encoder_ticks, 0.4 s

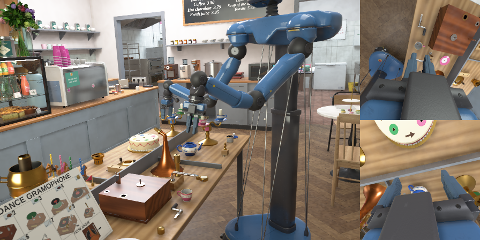R joints 60 25 90 0 -108 3, 339 -665 255, 6 -11 -99, -89 -46 0, 94. L joints -10 45 75 0 -108 46, 695 108 366, 20 -3 -98, 57 -81 15, 18. Torso joints 785. Base. Camera 1442 1119 709, -55 -80 -23, -82 57 -5
2730,2332,3073,2046,821,2080,94,1935,2562,2897,2047,822,2567,18,785,0,0,2048

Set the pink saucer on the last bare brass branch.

2731,2333,3072,2047,822,2080,94,1935,2562,2898,2046,821,2567,18,785,63,35,2050
